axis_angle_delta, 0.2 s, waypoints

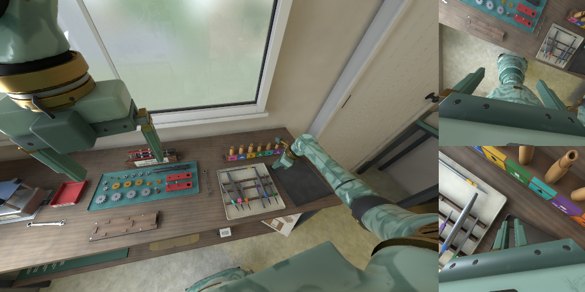R 490 -436 733, 25 22 -94, 64 -76 -1, 13. L 339 86 1156, 1 -1 -100, 0 -100 1, 110. Base. Camera 152 -25 1349, 65 -21 -73, -30 -95 0

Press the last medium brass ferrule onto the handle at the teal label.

right position: 1.9 -0.4 3.5; rotation: 0.00 0.00 -1.00 12.5; gripper: 0.0
left position: 0.0 0.0 0.0
